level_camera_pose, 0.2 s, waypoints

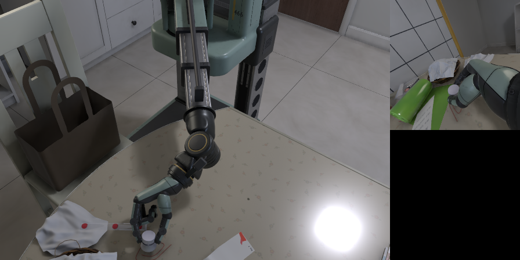R -97 717 367, -5 52 -85, -100 -6 3, 13, tips 15 26 124, 15 65 125, 6 45 63, -10 42 56. Camera 759, 1 72 70, 100 -1 0
R476679342495552415400494503013t500500500i500500500m500500500r500500500

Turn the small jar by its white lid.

R475681341494551414400494503000t501511497i501489497
